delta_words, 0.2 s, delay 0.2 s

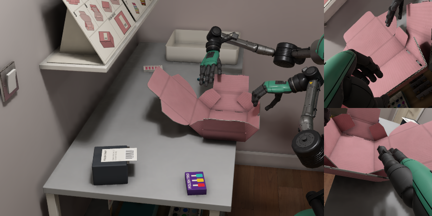R 224 819 1837, 22 93 -28, -47 -15 -87, 28, tips 56 104 74, 27 143 97, 6 150 107, -17 145 98, -32 104 103. L 369 817 1618, -40 91 9, 88 41 -25, 32, tips 15 -23 124, 21 -70 125, 4 -70 125, -13 -71 122, -28 -73 109. Base. Camera 1706, -1 45 89, 100 2 0

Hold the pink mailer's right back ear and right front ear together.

R left 18 down 13 near 22 cw 1 tipright 2 open 1t500500500i500500500m500503496r499500499l500501500 L left 18 down 42 away 4 tipaway 0 open 1t500500500i500499500m500500500l500500500 B500500500
